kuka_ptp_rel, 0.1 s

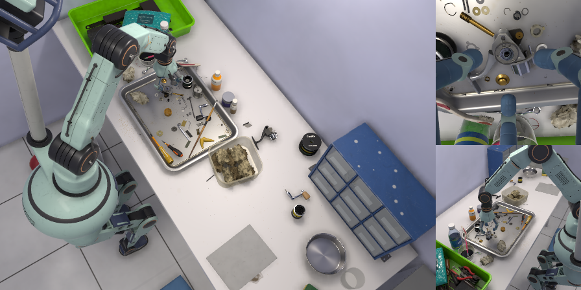R joints -26 27 103 -7 40 -111, 423 220 79, 1 1 -100, -78 62 0, 57, tips 0 -37 147, 32 18 146, -32 19 147. Torso joints 197. Camera -45 -685 1513, 30 34 -89, 83 -55 7

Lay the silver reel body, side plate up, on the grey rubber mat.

PTP_REL {A1 0.38, A2 0.88, A3 -0.66, A4 0.68, A5 0.07, A6 -0.37}
GRIP(57.6)
